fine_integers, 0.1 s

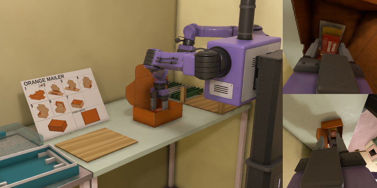R 555 -248 1078, 0 34 -94, -100 0 0, 40. L 541 -36 873, 0 0 -100, 100 0 0, 68. Base. Camera -733 1466 1554, 65 -70 -29, -73 -69 1
55468,-24759,107811,-20322,20289,3548,4019,54058,-3616,87326,22239,22130,-31,6804,0,0,0

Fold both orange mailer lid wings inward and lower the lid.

55463,-24746,107827,-20328,20295,3545,4019,54071,-3630,87709,22215,22135,-30,6304,-3,0,0
